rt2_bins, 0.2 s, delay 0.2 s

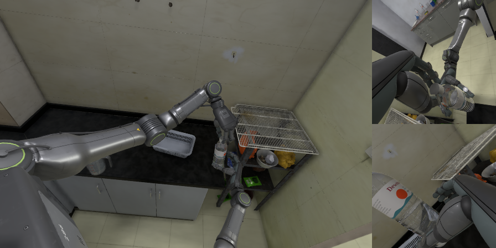R 820 45 249, 15 98 -16, 98 -12 13, 101, tips 18 -7 148, 25 112 149, 5 112 149, -15 113 145, -33 123 122. L 786 73 428, 14 -15 -98, 28 95 -10, 21, tips 17 -36 148, 29 -74 149, 7 -74 149, -12 -52 66, -26 -50 60. Camera 199 -145 1038, 58 45 -68, 68 -72 10

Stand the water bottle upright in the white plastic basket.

0 126 113 131 128 128 128 31 128 129 128 128 128 128 128 128 128 128 128 128 128 128 128 128 128 128 128 128 128 243 128 127 128 128 129 128 128 128 128 128 128 128 128 128 128
